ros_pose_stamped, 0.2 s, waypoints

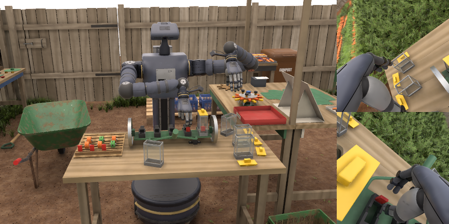R 499 81 125, 0 -1 -100, 100 -1 0, 29, tips 15 25 125, 24 68 125, 6 69 125, -10 41 60, -22 40 55. L 466 321 314, 0 0 -100, -100 4 0, 96, tips 15 12 123, 21 -106 124, 4 -106 125, -13 -107 122, -28 -104 102. Base. Camera 2091 -179 750, -94 9 -33, 10 99 -1
right_pose: {position: {x: 0.4994, y: 0.0809, z: 0.1249}, orientation: {x: 0.709, y: 0.705, z: -0.002, w: 0.004}}
right_gripper: {position: 0.0286}
right_thumb: {thumb_x: 0.0147, thumb_y: 0.0248, thumb_z: 0.1245}
right_index: {index_x: 0.0238, index_y: 0.0683, index_z: 0.1253}
right_middle: {middle_x: 0.0064, middle_y: 0.0685, middle_z: 0.1253}
right_ring: {ring_x: -0.0101, ring_y: 0.0413, ring_z: 0.0601}
right_little: {little_x: -0.0218, little_y: 0.0404, little_z: 0.0546}
left_pose: {position: {x: 0.4662, y: 0.3212, z: 0.3144}, orientation: {x: -0.694, y: 0.720, z: 0.002, w: 0.001}}
left_gripper: {position: 0.0960}
left_thumb: {thumb_x: 0.0151, thumb_y: 0.0120, thumb_z: 0.1231}
left_index: {index_x: 0.0211, index_y: -0.1057, index_z: 0.1242}
left_middle: {middle_x: 0.0040, middle_y: -0.1062, middle_z: 0.1253}
left_ring: {ring_x: -0.0125, ring_y: -0.1069, ring_z: 0.1215}
left_little: {little_x: -0.0281, little_y: -0.1044, little_z: 0.1022}
base: {forward: 0.0000, left: 0.0000, turn_left: 0.000}

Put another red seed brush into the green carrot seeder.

right_pose: {position: {x: 0.5027, y: 0.0527, z: 0.1488}, orientation: {x: 0.709, y: 0.705, z: -0.002, w: 0.003}}
right_gripper: {position: 0.0297}
right_thumb: {thumb_x: 0.0148, thumb_y: 0.0239, thumb_z: 0.1245}
right_index: {index_x: 0.0237, index_y: 0.0685, index_z: 0.1252}
right_middle: {middle_x: 0.0064, middle_y: 0.0690, middle_z: 0.1253}
right_ring: {ring_x: -0.0101, ring_y: 0.0413, ring_z: 0.0641}
right_little: {little_x: -0.0216, little_y: 0.0396, little_z: 0.0564}
left_pose: {position: {x: 0.4661, y: 0.3208, z: 0.3146}, orientation: {x: -0.694, y: 0.720, z: 0.002, w: 0.001}}
